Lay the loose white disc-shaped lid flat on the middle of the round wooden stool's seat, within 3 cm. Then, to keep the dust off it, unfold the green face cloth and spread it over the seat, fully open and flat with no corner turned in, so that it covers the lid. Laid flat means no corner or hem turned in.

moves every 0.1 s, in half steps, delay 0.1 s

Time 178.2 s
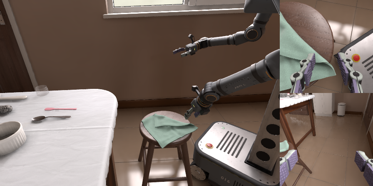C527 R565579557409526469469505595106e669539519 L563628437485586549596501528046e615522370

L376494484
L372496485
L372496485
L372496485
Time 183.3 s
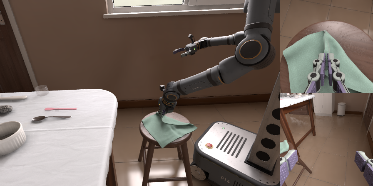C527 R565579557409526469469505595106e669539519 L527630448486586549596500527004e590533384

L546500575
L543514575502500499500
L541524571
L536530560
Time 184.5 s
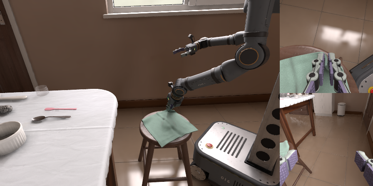C527 R565579557409526469469505595106e669539519 L541638472486586550596500527011e600540403

L502498499500500500504
L509498506
L516496513500500500504
L527496523
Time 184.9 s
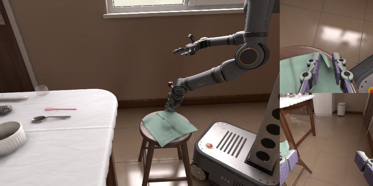C527 R565579557409526469469505595106e669539519 L541638472486586550596500527024e600540403

L532494529500500500506
L535488534
L534478533500500500512
L522454522
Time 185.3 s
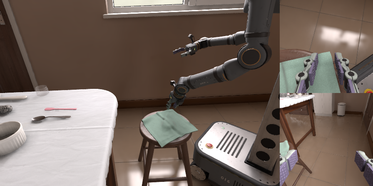C527 R565579558409526469469505595106e669539519 L546637476486586550596500527034e604541405

L505434504500500500507
L473436477
L448456451
L423478431
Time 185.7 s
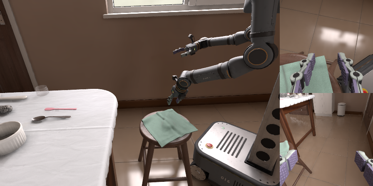C527 R565579558409526468469505595106e669539519 L547629478486586549596500527046e608540403

L410492420
L404500415
L402502412
L401502410
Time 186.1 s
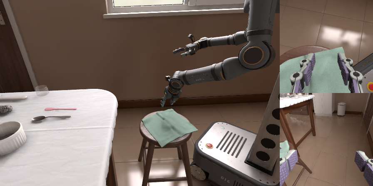C527 R565579557409526469469505595106e669539519 L535627467487586550596499527046e598538394

L401502410
L401502410
L402502412
L402502412
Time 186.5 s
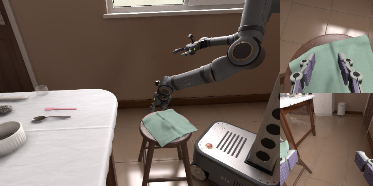C527 R565579557409526469469505595106e669539519 L520628453487586550596499527046e585534389

L407500415
L432498438
L460498462
hold
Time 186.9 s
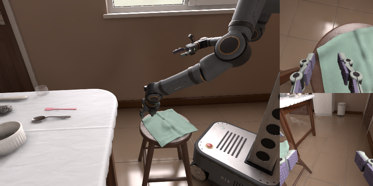C527 R565579557409526469469505595106e669539519 L505628440487586550596499527046e574531389

hold
hold
hold
L502518503
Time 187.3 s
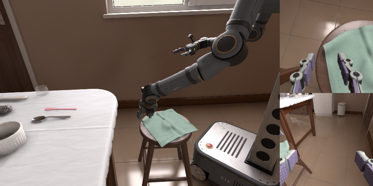C527 R565579557409526469469505595106e669539519 L503628438486586550596500527046e573531389

L502540506499500503500
L503558508
L503562508
L503554505
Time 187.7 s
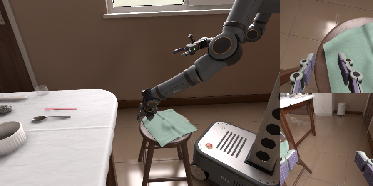C527 R565579557409526469469505595106e669539519 L503634439486586550596500527046e571532394

L502540503
L503524501
L503512501498500501491
L507504500
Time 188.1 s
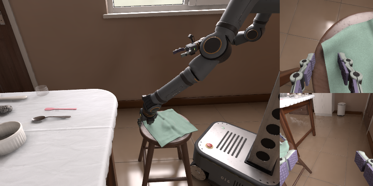C527 R565579557409526469469505595106e669539519 L503641440485585550596500527046e567533403

L511500502498500501482
L514500503
L514502503500498500487
L516502502
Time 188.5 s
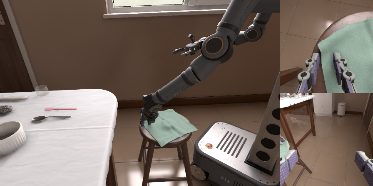C527 R565579557409526469469505595106e669539519 L505641440485586549596501527027e568533402

L517502503500500500490
L517502503500500500490
L517502503498500501493
L515502504
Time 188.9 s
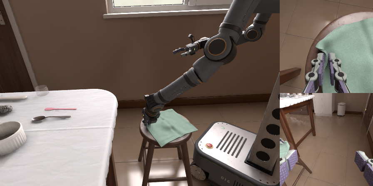C527 R565579557409526469469505595106e669539519 L507641441485586550596500527007e570534401

L515504504
L514504503
hold
hold
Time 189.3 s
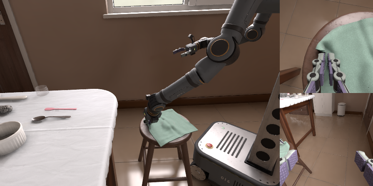C527 R565579557409526469469505595106e669539519 L508641441485586549596501528005e572534400

L507500500
L507484500
L508464502
L508442502
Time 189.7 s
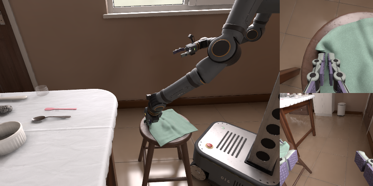C527 R565580557409526469469505595106e669539519 L509640441485586549596501528005e573535399

L511430505
L511444505
L508464504
hold
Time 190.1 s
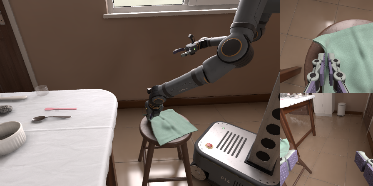C527 R565579557409526468469505595106e669539519 L510631442485586549596501528005e578533390

hold
hold
hold
L487502499
L473508499
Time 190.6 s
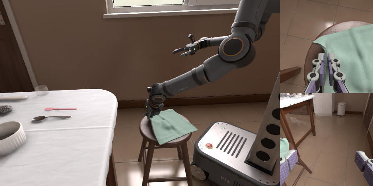C527 R565579557409526469469505595106e669539519 L510630442485586549596501528005e578532388

L466516496
L469524494
L476530492
L480532492500500500500
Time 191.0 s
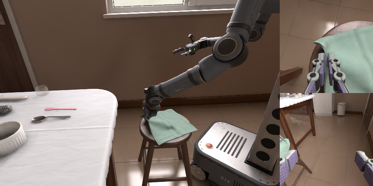C527 R565579557409526469469505595106e669539519 L506633442485586549596501528005e574533393

L487524492
L494512494500500500515
hold
hold
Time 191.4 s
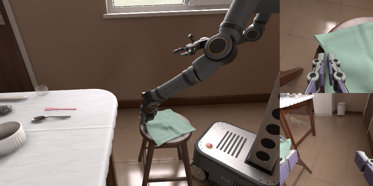C527 R565579557409526469469505595106e669539519 L503637441486586550596500528005e570533399

hold
hold
hold
L499498498500500500503
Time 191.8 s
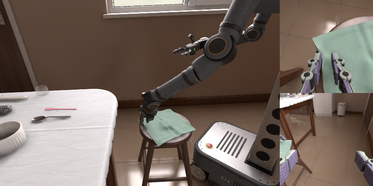C527 R565579557409526469469505595106e669539519 L503637441485586550596500528020e570533399

L491498494
L481496486500500500504
L469494480
L463492477498500501507
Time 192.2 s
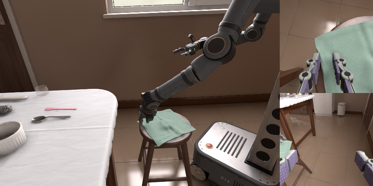C527 R565579557409526469469505595106e669539519 L501637439486586550596500527027e567532400

L459488475
L460482476
L471484481500500500500
hold
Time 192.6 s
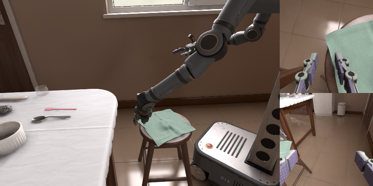C527 R565579557409526469469505595106e669539519 L496636436485586549596501527034e563531403

hold
L500496500
hold
hold
L502468492500500500509
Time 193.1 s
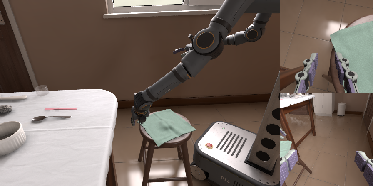C527 R565579557409526469469505595106e669539519 L493635435486586549596500527034e560529404

L505440482500500500518
L509414470
L514404464501500502527
L518400459
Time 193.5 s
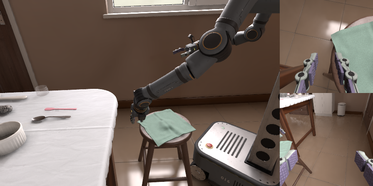C527 R565579557409526468469505595106e669539519 L493629433485586549596501528034e565529394

L518400454503500501535
L520400448
L520404448
L518428462
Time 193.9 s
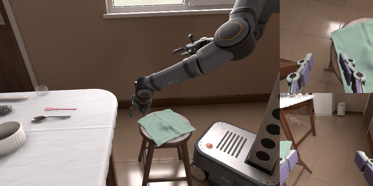C527 R565579557409526468469505595106e669539519 L495614425484586549596502528060e569520375

hold
hold
L504492499
hold
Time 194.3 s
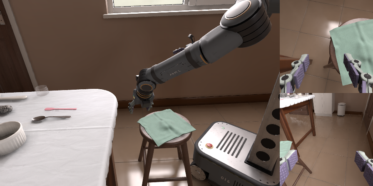C527 R565579557409526469469505595106e669539519 L497605421485586549596501528069e567509366

hold
hold
hold
hold
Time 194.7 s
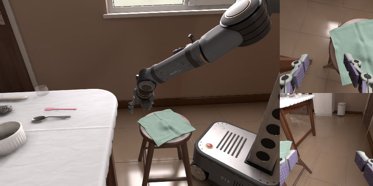C527 R565579557409526469469505595106e669539519 L498605421485586550596501528069e567508366

hold
hold
hold
hold
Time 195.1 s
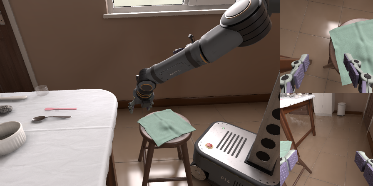C527 R565579557409526469469505595106e669539519 L498605420485586550596501528069e567508366

hold
hold
hold
hold
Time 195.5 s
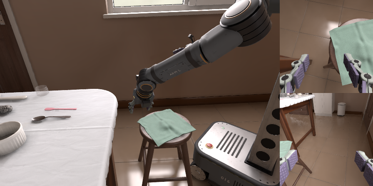C527 R565579557409526469469505595106e669539519 L498605420485586550596501528069e567508366

done
